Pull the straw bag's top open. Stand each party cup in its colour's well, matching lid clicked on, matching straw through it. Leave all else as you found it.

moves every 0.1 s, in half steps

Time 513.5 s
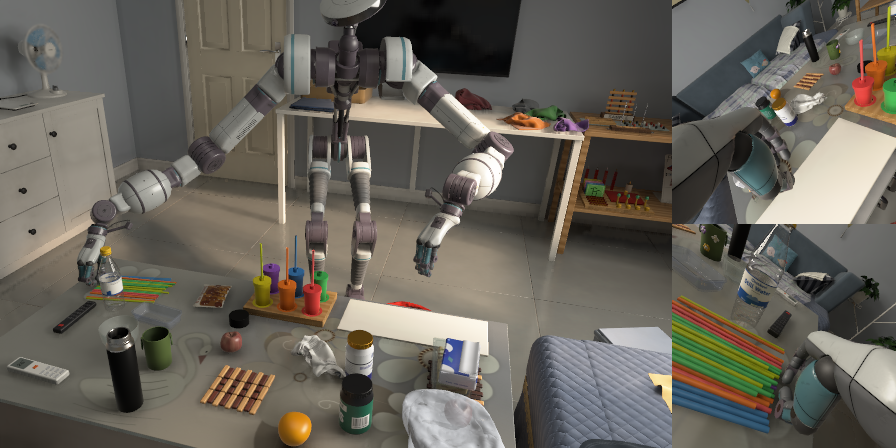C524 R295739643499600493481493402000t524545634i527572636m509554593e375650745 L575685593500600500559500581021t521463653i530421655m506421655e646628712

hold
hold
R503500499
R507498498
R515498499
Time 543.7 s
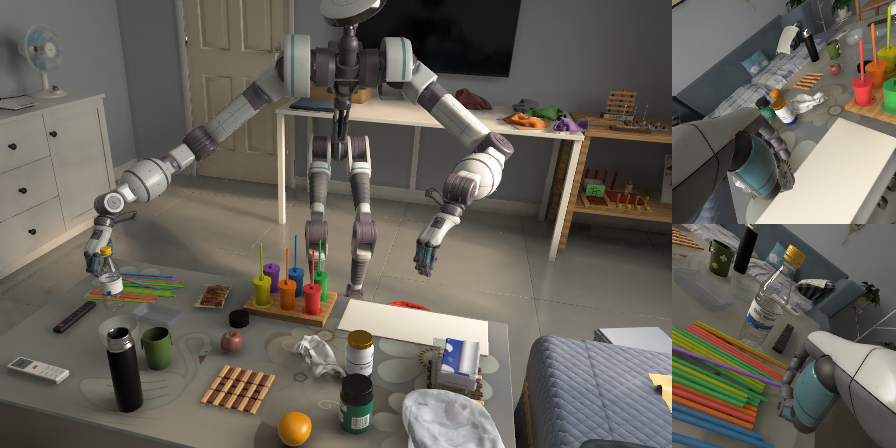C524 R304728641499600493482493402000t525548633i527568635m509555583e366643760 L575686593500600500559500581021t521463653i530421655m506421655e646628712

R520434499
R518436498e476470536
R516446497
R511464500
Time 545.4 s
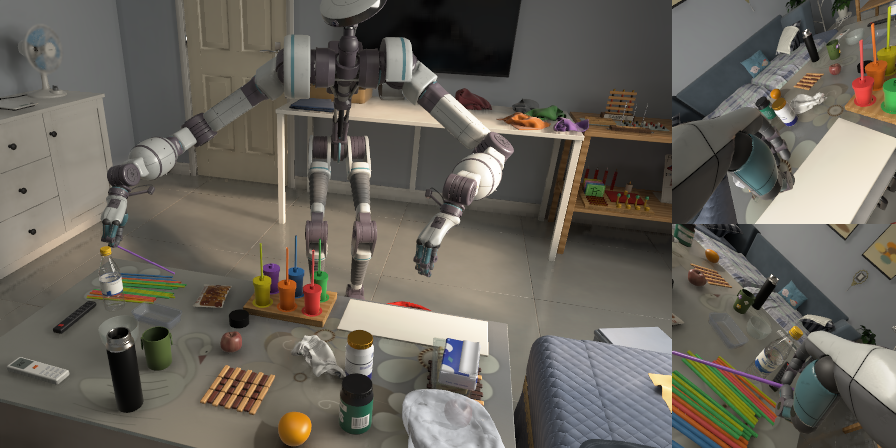C524 R320699640488597480506481402000t525548633i527568635m509555583e360634781 L575686593500600500559500581021t521463653i530421655m506421655e646629712

R554436499485472518500
R554436499485470518500
R554438499485470518500
R556440498485470518500
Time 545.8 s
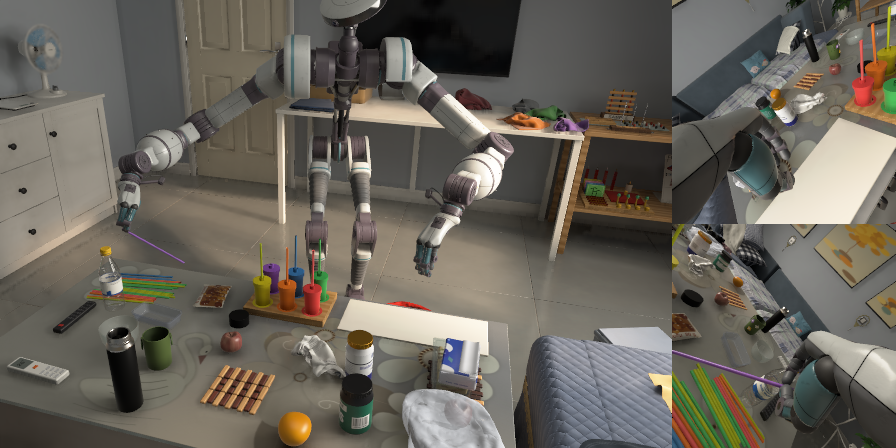C524 R331685640480592466529473408000t525548633i527568635m509555583e361632789 L575686593500600500559500581021t521463653i530421655m506421655e646629712

R561444497485470518500
R569450498485470518500
R576456496485472518500
R585460495485472518500
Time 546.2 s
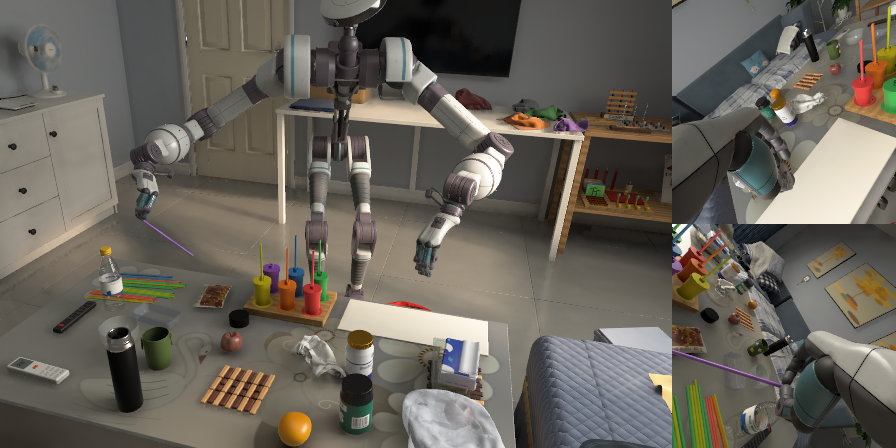C524 R346673638476584451552469421000t525548633i527568635m509555583e362632795 L575686593500600500559500581021t521463653i530421655m506421655e646629712

R593468496485470518500
R600472495486470516500
R605474494486470516500
R605474494485470518500
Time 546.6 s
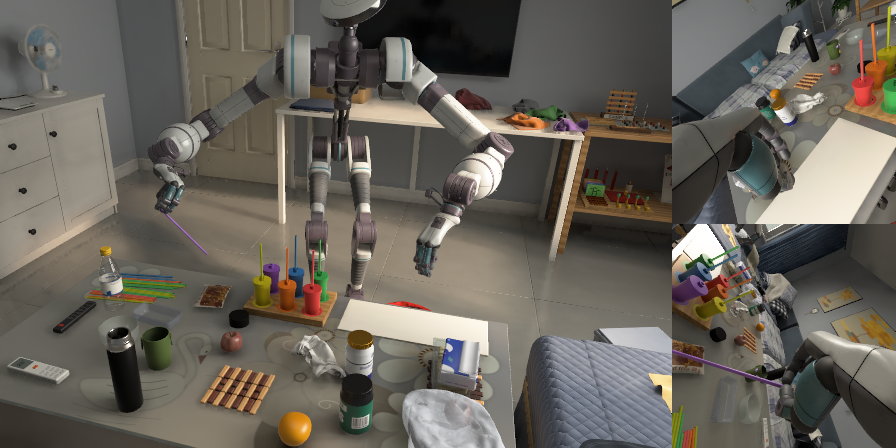C524 R367666637477575438572469437000t525548633i527568635m509555583e365634797 L575686593500600500559500581021t521463653i530421655m506421655e646629712

R603474494483470517500
R603474494483470517500
R603474494485470518500
R605476494485470518500
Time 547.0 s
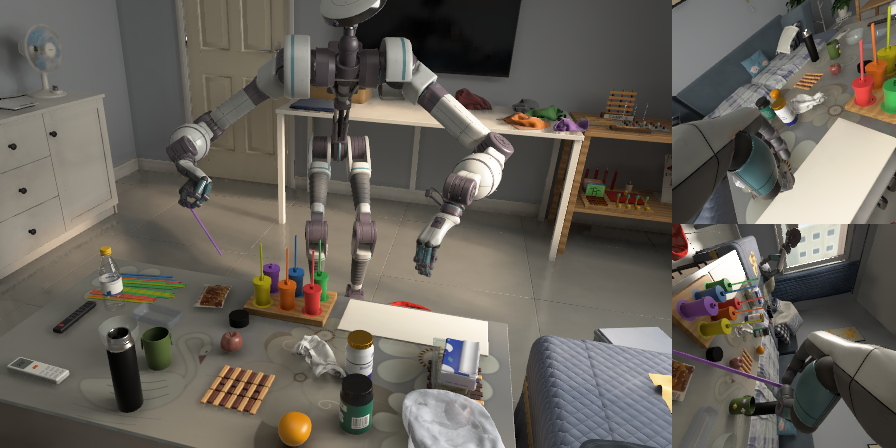C524 R389660635483564425587474458000t525548633i527568635m509555583e366635797 L575686593500600500559500581021t521463653i530421655m506421655e646629712

R603476494485470518500
R601474493485470518500
R601474493485470518500
R603474494487472519500
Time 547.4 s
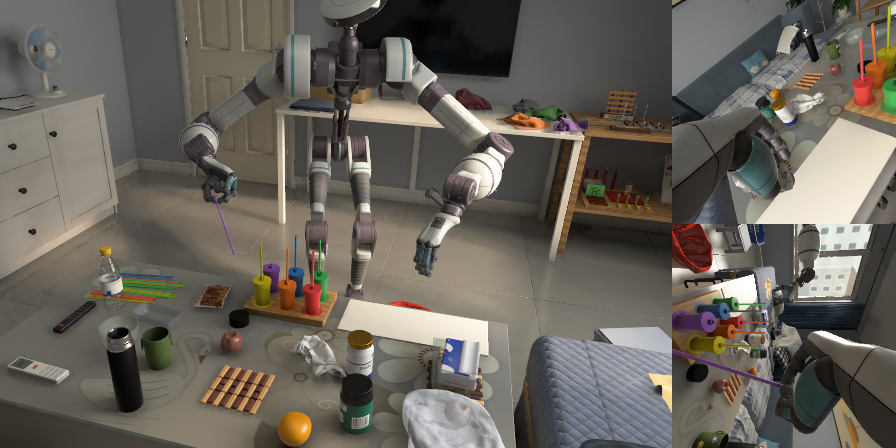C524 R411654633492552415597484480000t525548633i527568635m509555583e364635791 L575686593500600500559500581021t521463653i530421655m506421655e646629712

R601476493487472517500
R596478493488474515500
R591486496489478513500
R586492498489482511500
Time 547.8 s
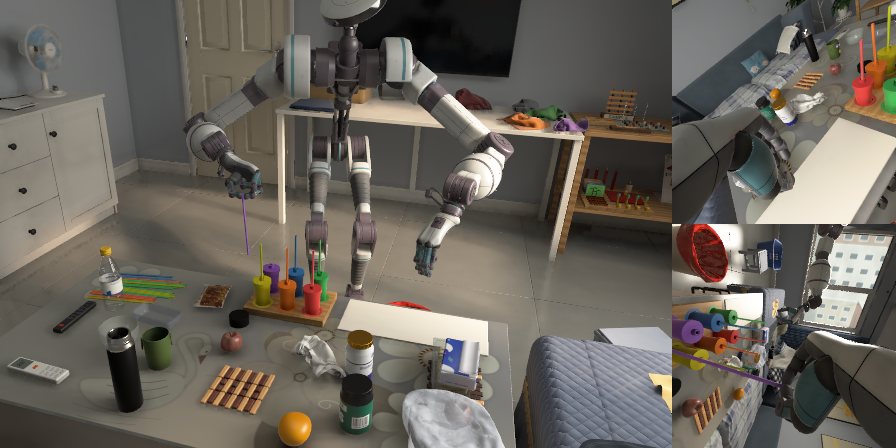C524 R433649632501544410600495499000t525548633i527568635m509555583e361634781 L575686593500600500559500581021t521463653i530421655m506421655e646629712

R577498501493486506500e509518465
R568502502497492503500
R555508501
R544510503500498500500
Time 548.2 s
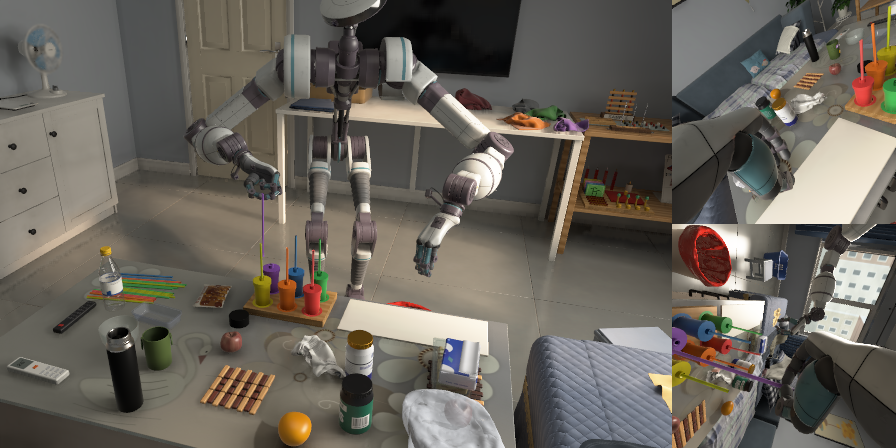C524 R447650632505541409600499505000t525548633i527568635m509555583e364640775 L575686593500600500559500581021t521463653i530421655m506421655e646628712

R531508503
R519504501
hold
hold
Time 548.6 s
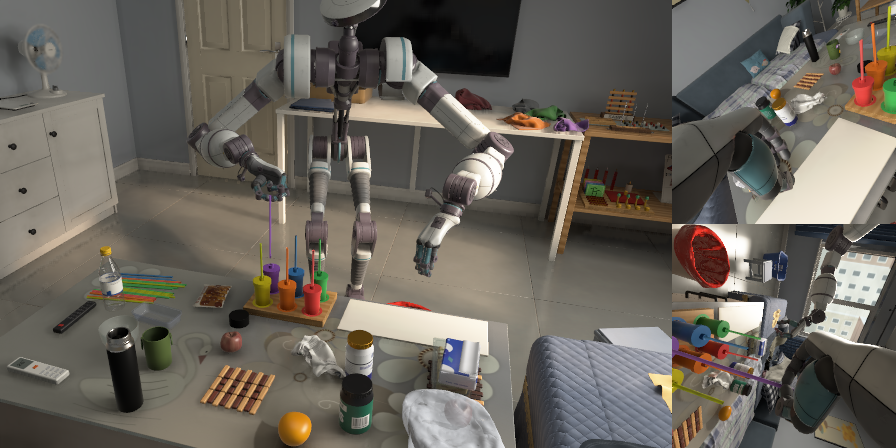C524 R452651632506541409600499506000t525548633i527568635m509555583e367643774 L575686593500600500559500581021t521463653i530421655m506421655e646628712

hold
R499506502496500499500
R499512504494500498500
R498516506493500497500e500498522
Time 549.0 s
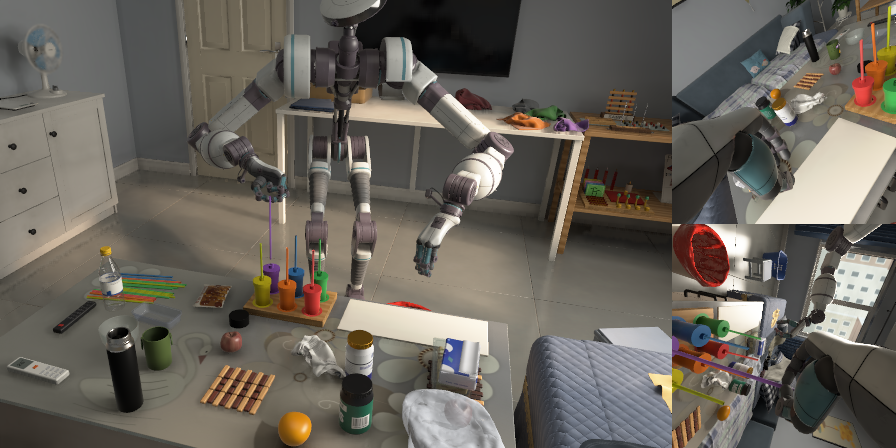C524 R452652633506539408600498506000t525548633i527568635m509555583e367643776 L575686593500600500559500581021t521463653i530421655m506421655e646628712

R498514506491500497500e501498520
Re501498513
hold
R498500499
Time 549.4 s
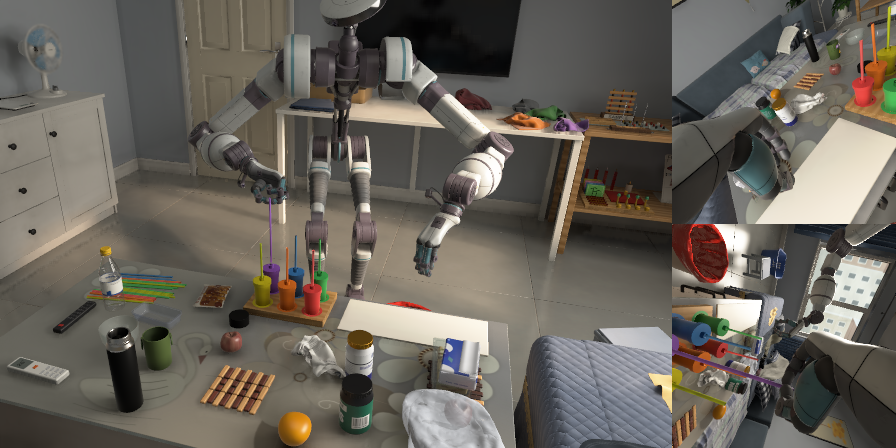C524 R452653633507535407600496506000t525548633i527568635m509555583e367643778 L575685593500600500559500581021t521463653i530421655m506421655e646628712

hold
hold
R500502500
R501506498
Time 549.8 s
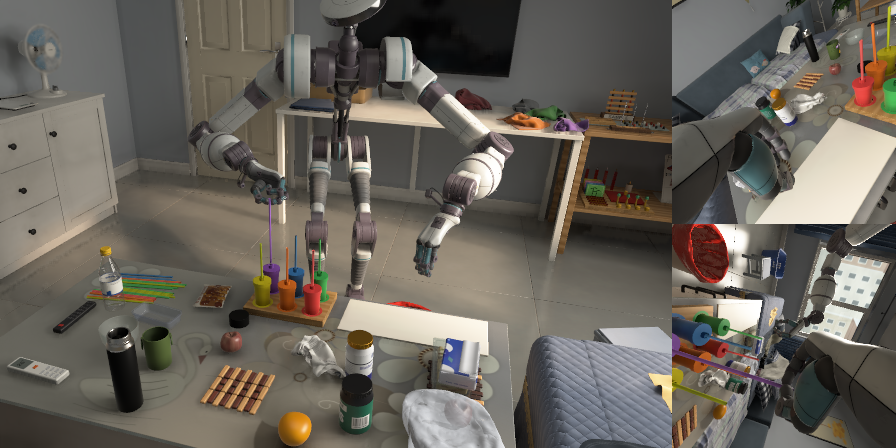C524 R452654633507535407600497506000t525548633i527568635m509555583e367642779 L575686593500600500559500581021t521463653i530421655m506421655e646628712

R501510498
R500512500
R500512500
R500512500e502504501
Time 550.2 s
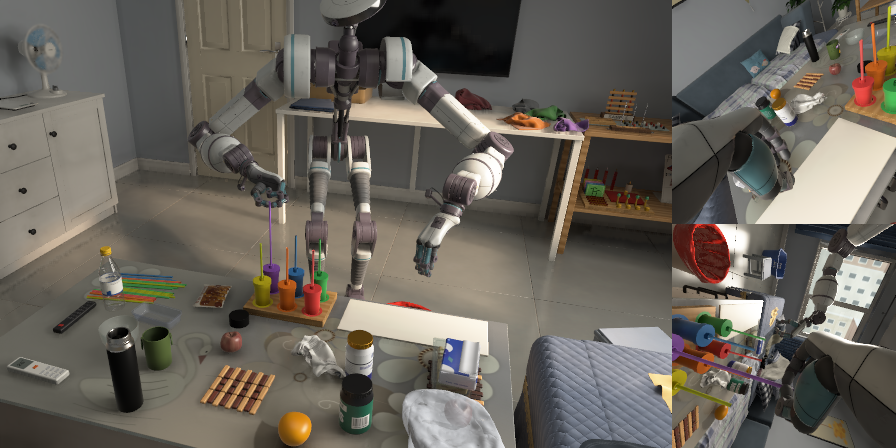C524 R452656633507535407600497506000t525548633i527568635m509555583e367642779 L575686593500600500559500581021t521463653i530421655m506421655e646628712

R500510500e504504501
R500506500e502502501
R500502500
hold
hold
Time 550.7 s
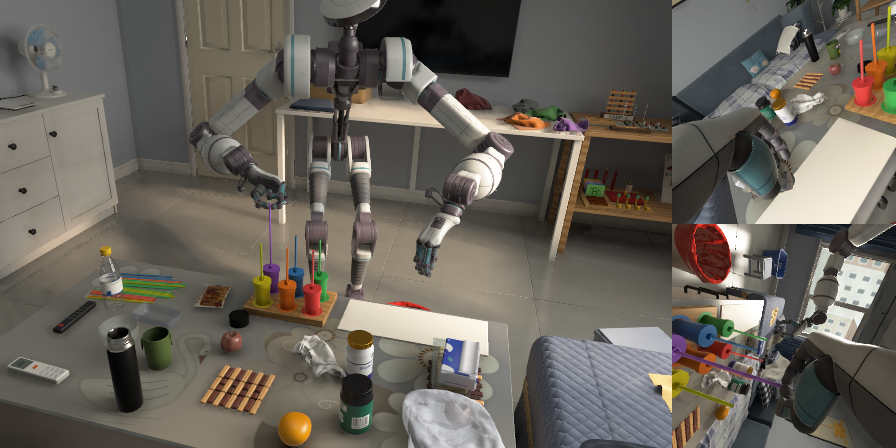C524 R452658633507535407600497506000t525548633i527568635m509555583e367643779 L575686593500600500559500581021t521463653i530421655m506421655e646628712

R500512500
R500526500
R500542500e503502503
R500552500e505504504
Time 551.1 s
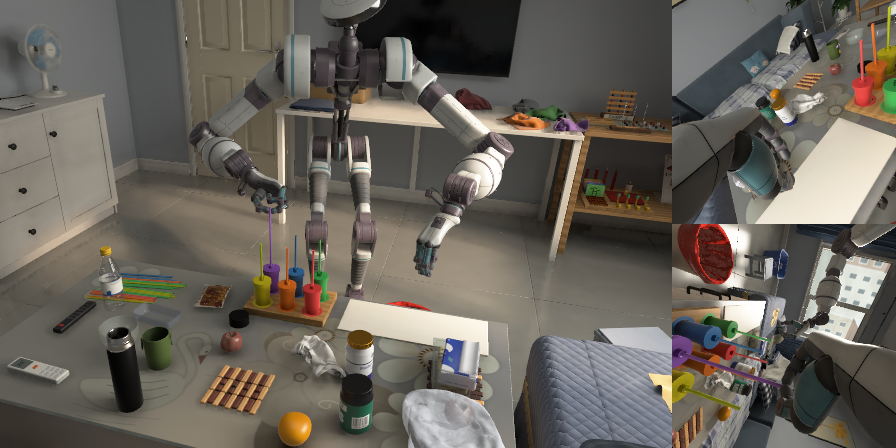C524 R452663633507535407600497506000t525548633i527568635m509555583e367643779 L575685593500600500559500581021t521463653i530421655m506421655e646628712

R500556500e503504503
R499560502e502502501
R499558502e504504500
R500556500e506506500
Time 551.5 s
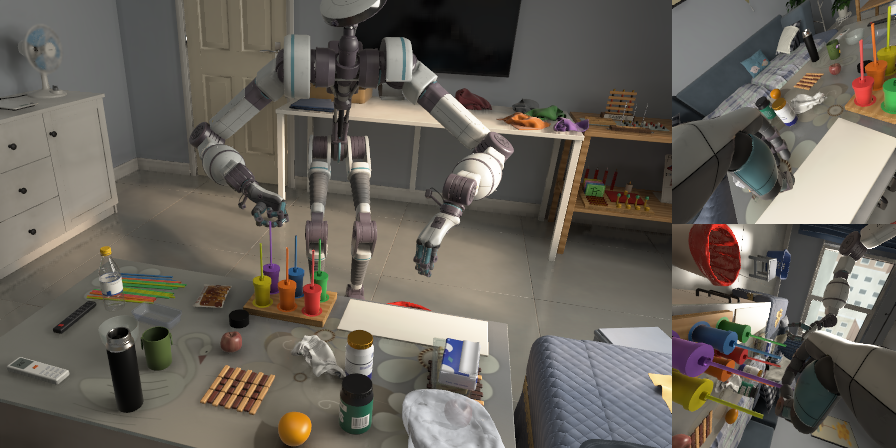C524 R452675633507535407600496506000t525548633i527568635m509555583e368644780 L575686593500600500559500581021t521463653i530421655m506421655e646628712

R500546500e507508498
R500532500
R499518502
hold
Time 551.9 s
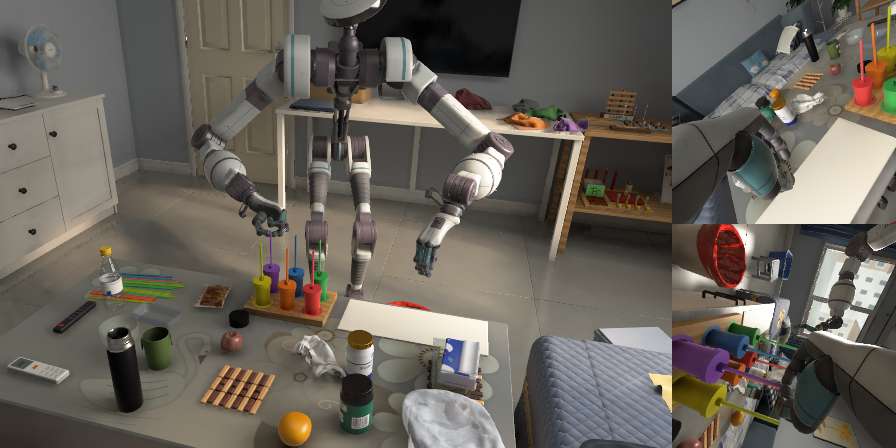C524 R452682633507535407600496506000t525548633i527568635m509555583e370646780 L575686593500600500559500581021t521463653i530421655m506421655e646628712

hold
hold
Rt500501500i500499500
Rt499500500i500499500
Rt500499500i500501500
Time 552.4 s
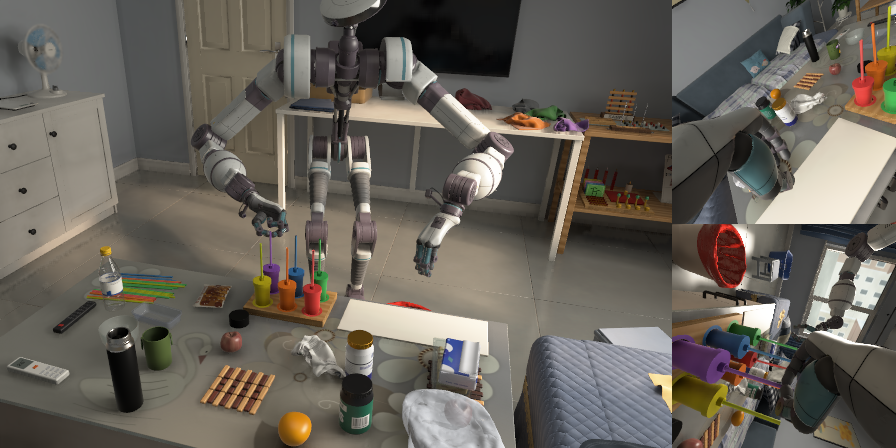C524 R452682633507535407600496506000t524547633i527568635m509555583e370645780 L575686593500600500559500581021t521463653i530421655m506421655e646628712

hold
Rt501498500i500502500
Rt500497500i499504500m500500502
Rt500494500i499507500m500500506
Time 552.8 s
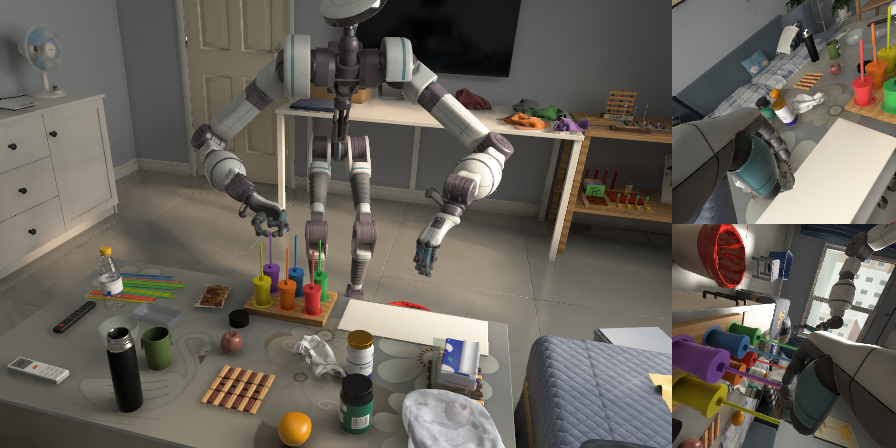C524 R452682633507535407600496506000t525545633i527571635m509555584e370645780 L575686593500600500559500581021t521463653i530421655m506421655e646628712

Rm500500507
Rm500500506
Rm500500504
hold
hold
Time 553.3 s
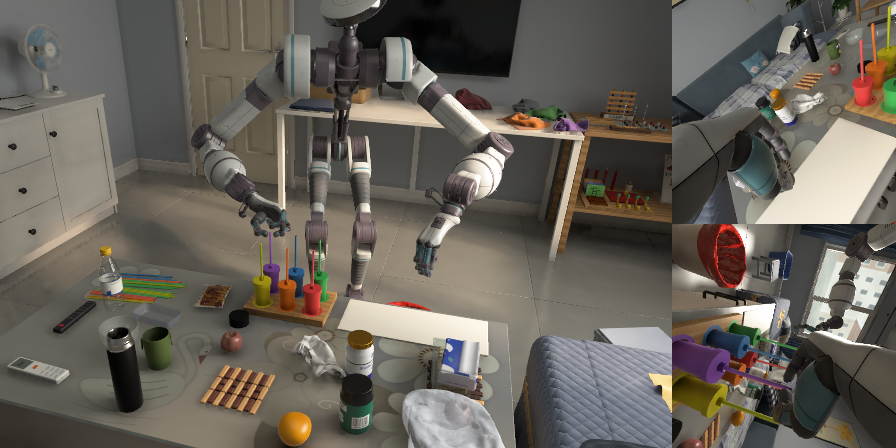C524 R452682633507535407600496506004t525540633i526576635m509554592e370645780 L575686593500600500559500581021t521463653i530421655m506421655e646628712

R500496504m500500501
R500492511
R497486520
R494484528503502499500
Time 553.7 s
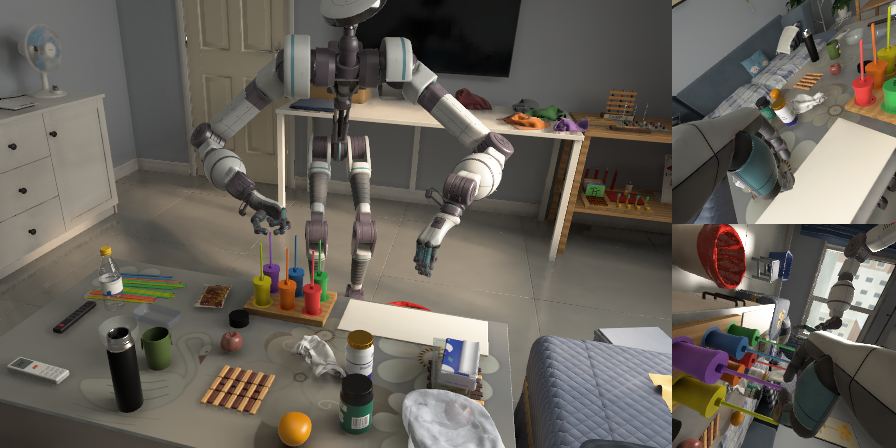C524 R451681636507535407600496506004t524540633i526576635m509554593e368644781 L575686593500600500559500581021t521463653i530421655m506421655e646628712

R489484536504506495500
R482488542505510491500
R474494546509516488500
R468502546512520485500t500501500i500499500
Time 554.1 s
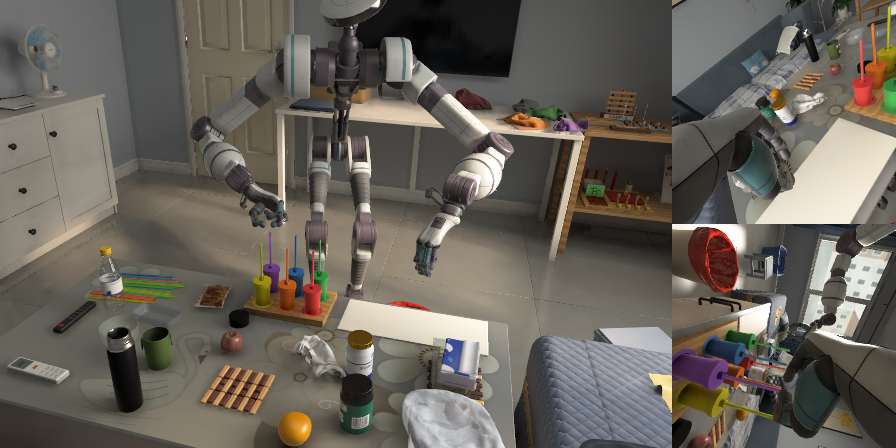C524 R447678644502539408600491499004t525540633i526576635m509554593e367640792 L575686593500600500559500581021t521463653i530421655m506421655e646628712

R461510543514524484500t500505500i501495500e553522588
R458516538515528482500
R457520531515528482500i501495500
R456522520515528482500t499503500i500495500
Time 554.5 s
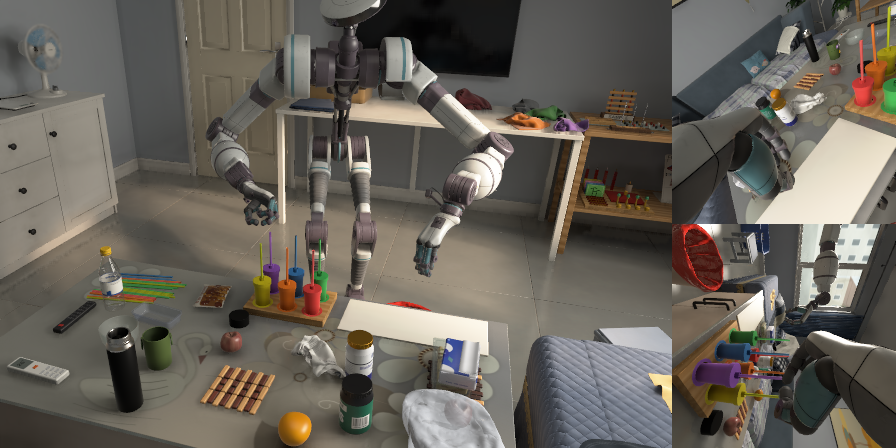C524 R438682653491550414595479479000t525545633i527571635m509554593e380645809 L575685593500600500559500581021t521463653i530421655m506421655e646628712

R456526509515528482500
R457528501516530480500t500503500i500495500
R455528494516530480500t500503500
R455528490515528482500t500503500e596558506
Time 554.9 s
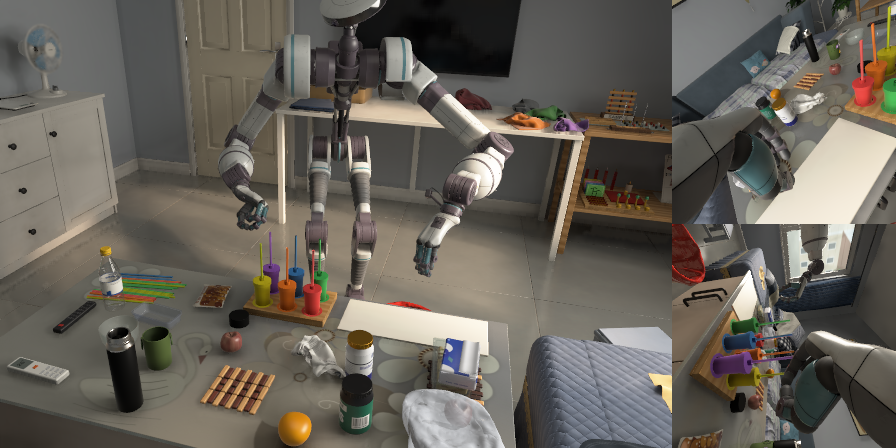C524 R428688654482562423585470456000t524548633i528566635m509554593e398655816 L575686593500600500559500581021t521463653i530421655m506421655e646628712

R456530488517528483500t500504500i500499500
R456530488518528481500t500500499i500498499
R456530488516528480500t501501499i501497499m500500497
R456528488515528482500m500499496
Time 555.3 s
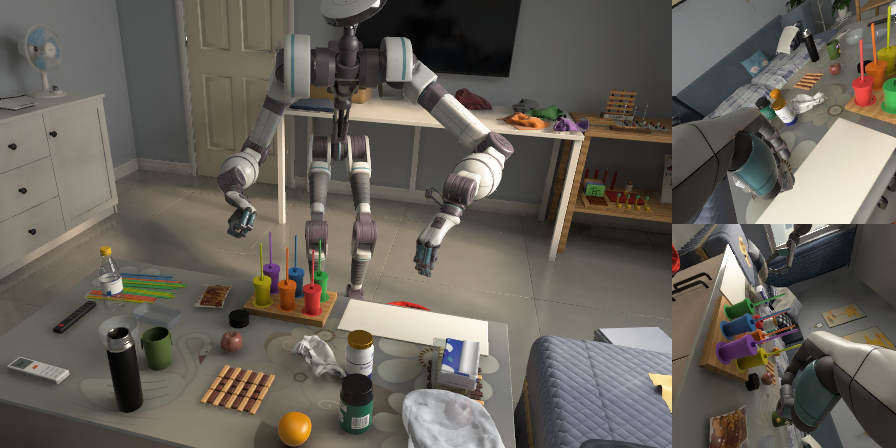C524 R418695652478573435570465437000t524548633i528565636m509554592e414665814 L575686593500600500559500581021t521463653i530421655m506421655e646628712

R456530488517528483500
R456530488517528483500i500498499m500500496e551534466
R454528487515528482500e527524467
R454530487515528482500m500501497e510516467
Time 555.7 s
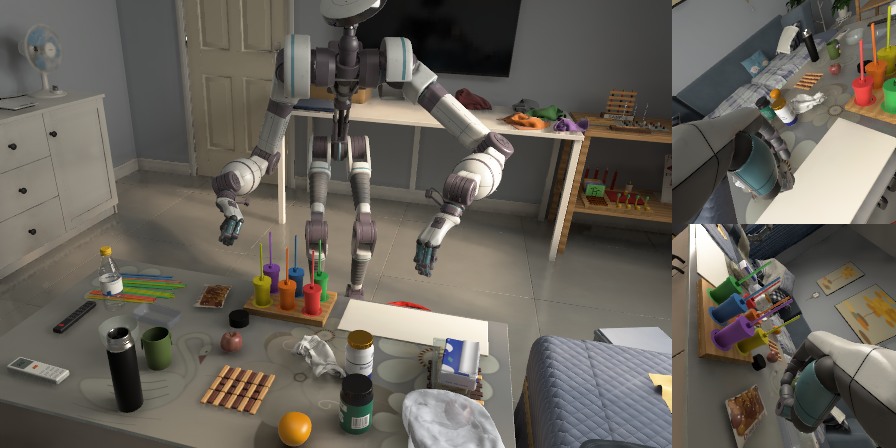C524 R409702650477583450550466421000t524548633i528565635m509554587e424672807 L575686593500600500559500581021t521463653i530421655m506421655e646628712

R454528487517528483500e503514465
R454528487518528481500e511518459
R454530487518528481500e509516459
R454530487515528482500e498512459
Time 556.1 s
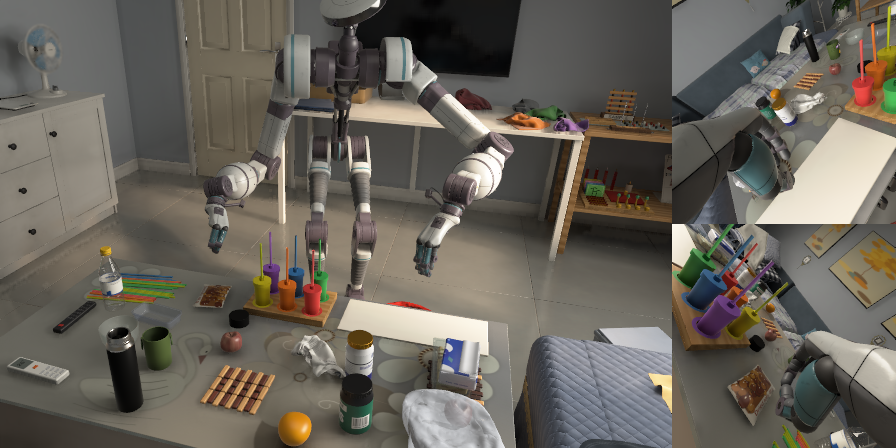C524 R399709648481592465528471408000t524548633i528565635m509555586e425675799 L575686593500600500559500581021t521463653i530421655m506421655e646628712

R452530486515528482500e503514456
R454530487517528483500e515518448
R454528487517528483500i500499499e519518443
R454532487515528482500e512516445
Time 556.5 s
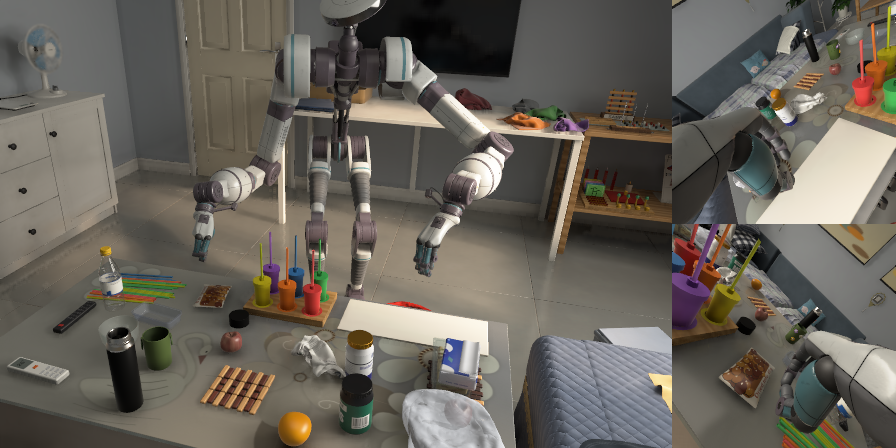C524 R389715645489597480505480402000t524548633i528565635m509555586e426678788 L575685593500600500559500581021t521463653i530421655m506421655e646628712

R456534488514526484500t500501499e491506456
R459536489514522486500e472498466
R467540492511518489500e478498473
R476544495507514492500
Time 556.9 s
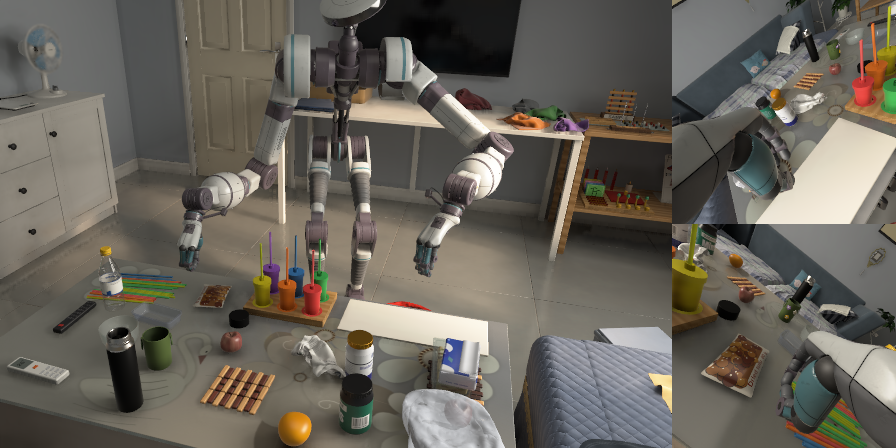C524 R381724643497600491486490401000t524548633i528565635m509555586e423679780 L575686593500600500559500581021t521463653i530421655m506421655e646628712

R486542497506508496500
R494536498503504499500
R498526499500502500500
R499518502
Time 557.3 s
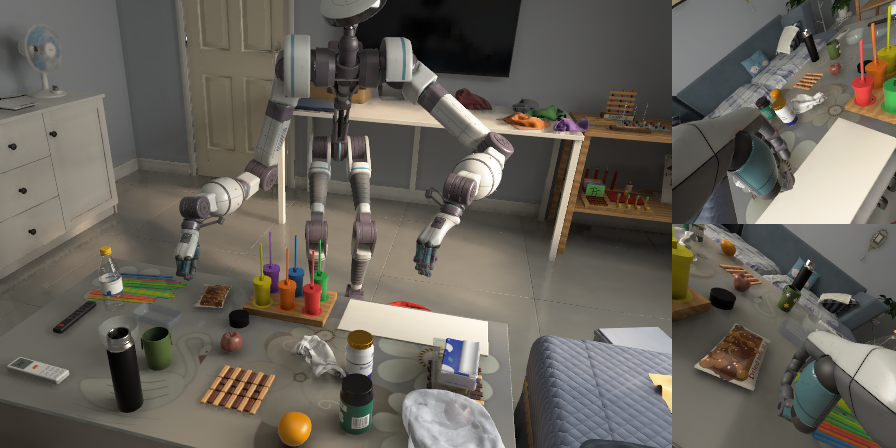C524 R379732643500600493482493402000t524548633i528565635m509555586e423680778 L575686593500600500559500581021t521463653i530421655m506421655e646628712

R500508500
hold
hold
hold
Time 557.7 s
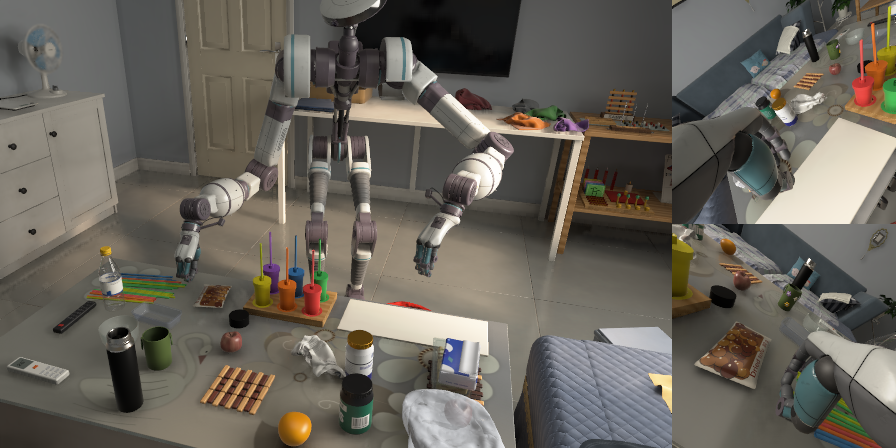C524 R379733643499600493482493402000t524548633i528565635m509555586e424680778 L575686593500600500559500581021t521463653i530421655m506421655e646628712

R497510501t500502499i500498499
R497520503
R494530504t500502500
R492536504
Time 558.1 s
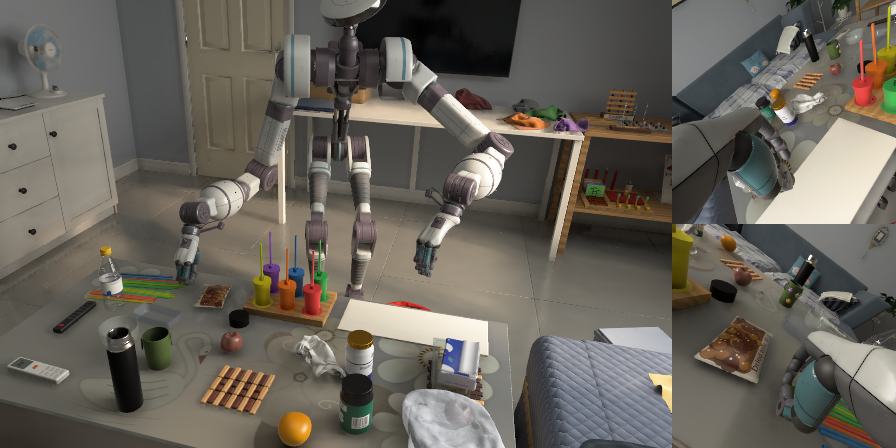C524 R378737644499600493482493402000t524548633i528565635m509555586e424680778 L575686593500600500559500581021t521463653i530421655m506421655e646628712

R483530504
R477516504i500499499
R471504502e487496495
R470500501i501498499e486496493
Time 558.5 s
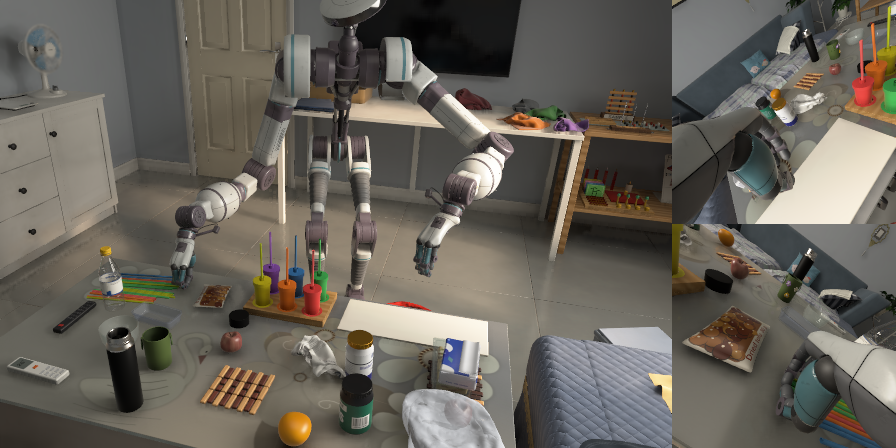C524 R373741644500600493482493402000t524548633i528565635m509555586e421679777 L575685593500600500559500581021t521463653i530421655m506421655e646628712

R467500503t501502499m500500499
R467500503m500500498
R469500503i500497499
R471500502
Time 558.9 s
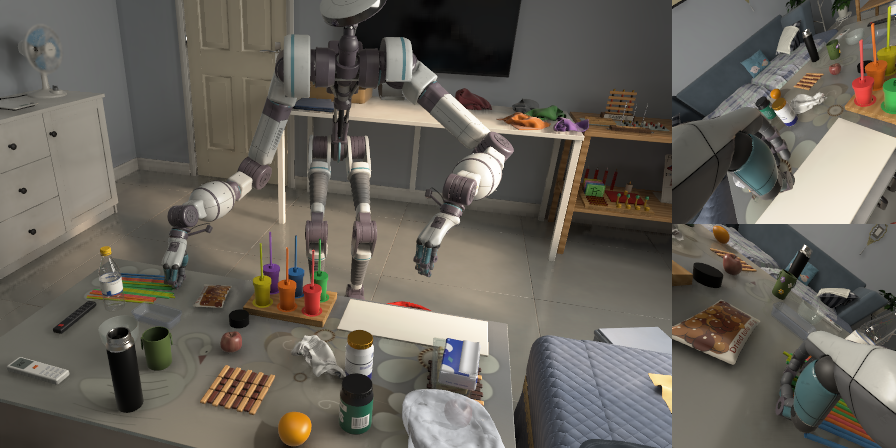C524 R366741645500600493482493402000t524548633i528565635m509555584e417677776 L575686593500600500559500581021t521463653i530421655m506421655e646628712

R486500497m500500499
R507500488t500502499i500498499
R534500478
R548500469
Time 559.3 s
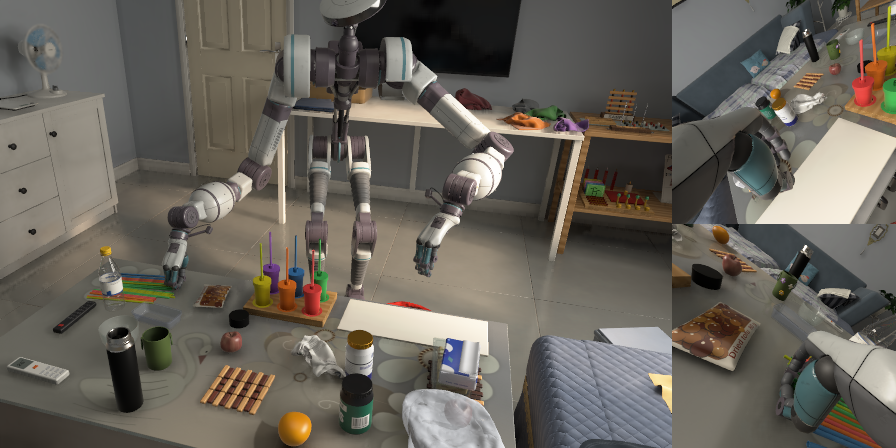C524 R369741642500600493482493402000t524548633i528564635m509555583e417678775 L575686593500600500559500581021t521463653i530421655m506421655e646628712

R543500454
R524500441e516508446
R507502441e505504442
R495502451m500500501e495498451
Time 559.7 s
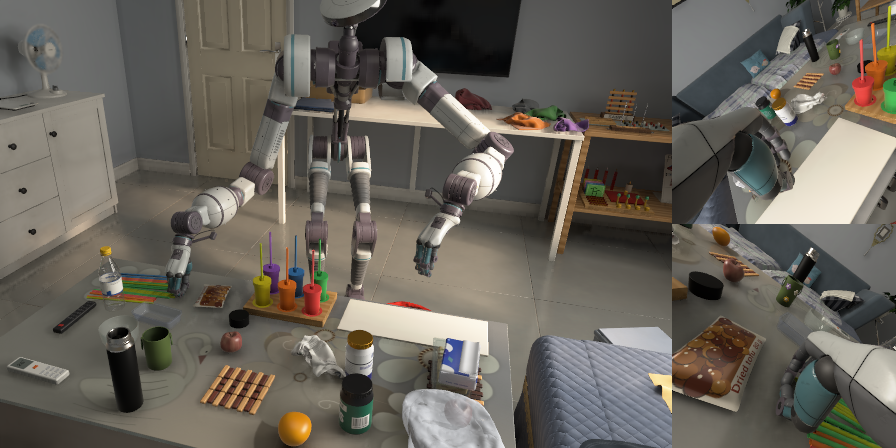C524 R374741630500600493482493402000t524548633i528564635m509555583e420679765 L575686593500600500559500581021t521463653i530421655m506421655e646628712

R480500473e486496469
R471500491
R467500503
R467500503m500500499
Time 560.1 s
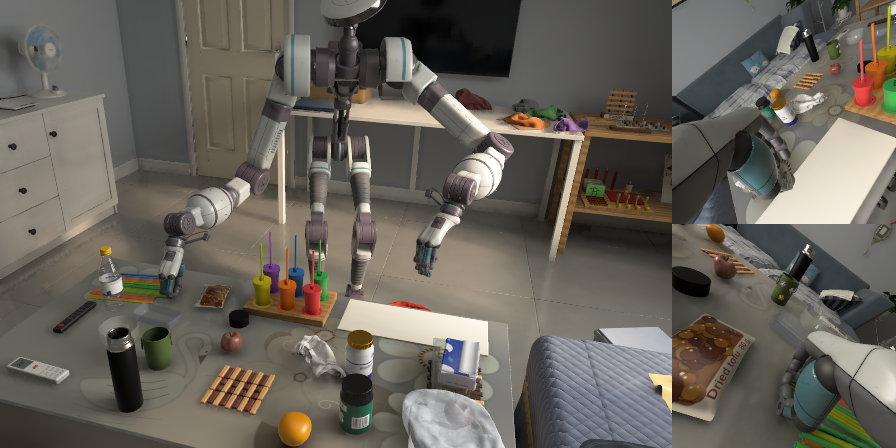C524 R368741628499600493482493402000t524548633i528564635m509555584e417678761 L575686593500600500559500581021t521463653i530421655m506421655e646629712

R469502503
R471500504
R482496504
R497490503
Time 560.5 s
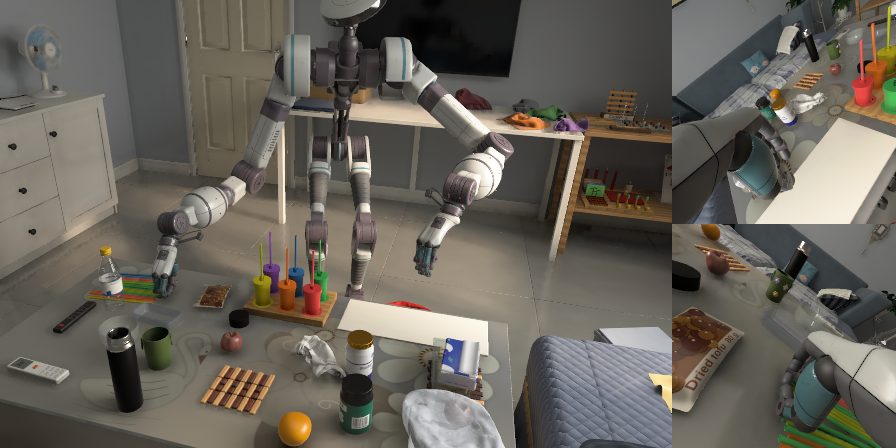C524 R363740629500600493482493402000t524548633i528564635m509555583e413677760 L575686593500600500559500581021t521463653i530421655m506421655e646628712

R514468507
R523442513
R522418517m500500501e506502524
R517406517m500500502e500500522
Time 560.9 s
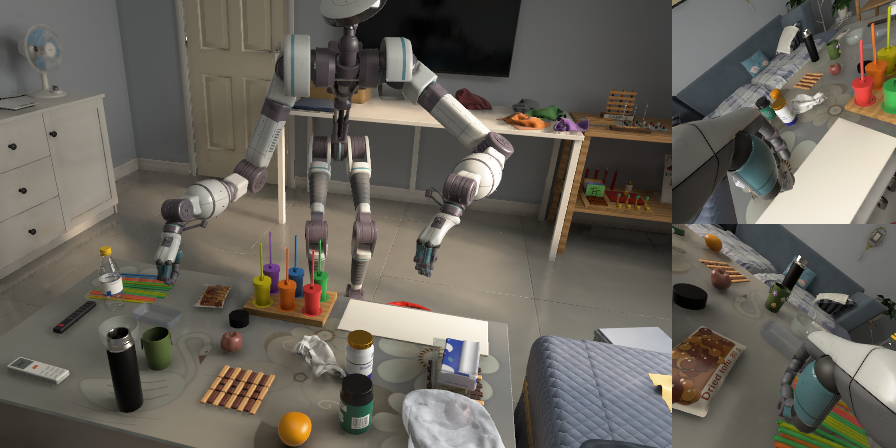C524 R367726632499600493482493402000t524548633i528564635m509555583e414677765 L575685593500600500559500581021t521463653i530421655m506421655e646628712

R515402518t500501499i500499499e493496519
R513404518e488494515
R510420514
R507444511
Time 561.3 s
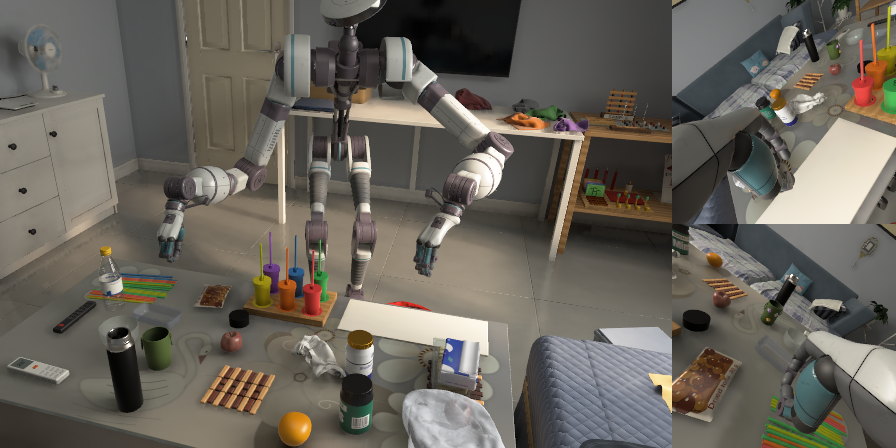C524 R369708635499600493482493402000t524548633i528565635m509555585e412676768 L575686593500600500559500581021t521463653i530421655m506421655e646628712

R504472506
R502490501
hold
hold
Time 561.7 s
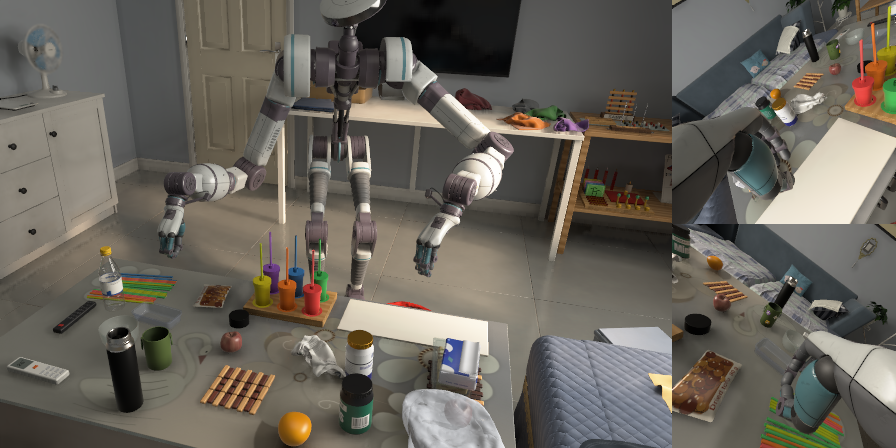C524 R370706636499600493482493402000t524548632i528565635m509555585e412676769 L575686593500600500559500581021t521463653i530421655m506421655e646628712

R499488502t500499500i500502500m500500501 L503498503t500504500i500496500m500496500
R499474504t500489502i498513502m500500503 L504494508t500508500i500493500m500493500
R499452508t500480503i497523502m500500507 L507490515t500510500i500490500m500490500
R501436513t500478502i497524501m499500507 L507486522t500511500i500489500m500489500
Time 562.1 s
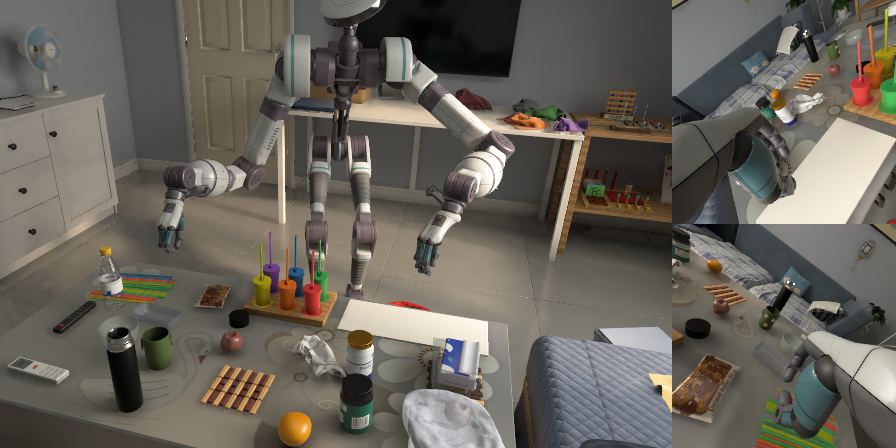C524 R370699637499600493482493402013t524534635i526581637m509554590e410675769 L576684595500600500559500581038t521471653i530413655m506413655e648628713

R507430522i498517500e487494506 L510484525t500511500i500489500m500489500
R515432529t500492500e494496511 L511484528t500510500i500491500m500491500
R524436539e497498520 L511484528
R530442545e500498528 L512484526
